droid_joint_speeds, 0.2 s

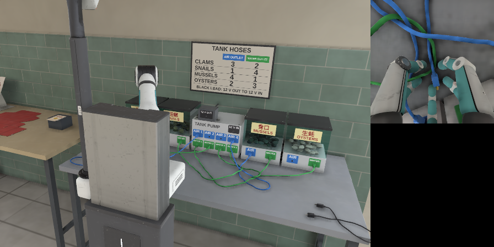R joints -29 50 81 0 48 26, 609 305 15, 1 0 -100, 100 7 1, 49, tips 0 -33 146, 31 -10 146, 19 27 147, -19 26 146, -31 -10 146. Torso joints 619. Base. Camera -838 -469 751, 88 32 -34, 35 -94 2

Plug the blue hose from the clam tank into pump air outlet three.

[-0.01, -0.03, 0.05, 0.00, -0.02, 0.01, 0.68, 0.000, 0.000, 0.000, 0.000, 0.000, 0.000, 0.000, 0.000, 0.000, 0.000, 0.000, 0.000, 0.000, 0.000, 0.000, 0.000, 0.000, 0.000, 0.00]
